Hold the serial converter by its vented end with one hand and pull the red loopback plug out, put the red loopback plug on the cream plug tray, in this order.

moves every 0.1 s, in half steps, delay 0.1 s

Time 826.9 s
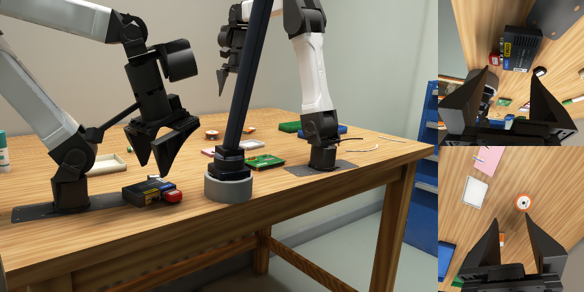C516 R506543529481597487404484521048 L468562421523595523430500571075

R491488494502504506500 L503506508
L495508510504496500500
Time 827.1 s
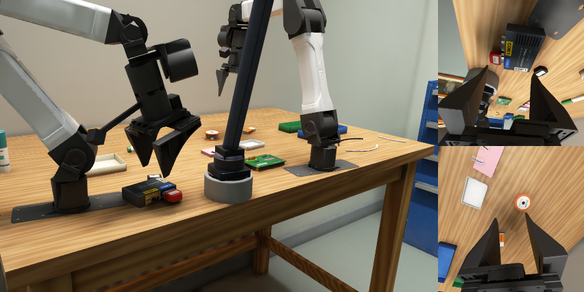C516 R506543529481597487404484522048 L469562422524594524429500571075

L489514516
L487524520506490498500
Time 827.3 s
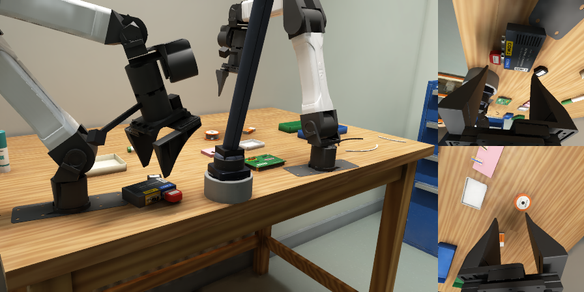C516 R506543530481597487404484523048 L469562422524594524429500570075

L486536523506482498500
L488550519507482500500
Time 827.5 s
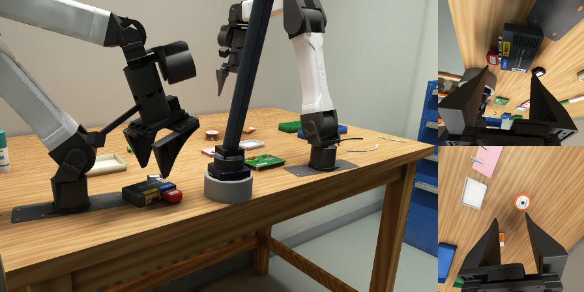C516 R506543530480597487404484523048 L468564423523594525427500568075

L492556514506486501500
L498552511
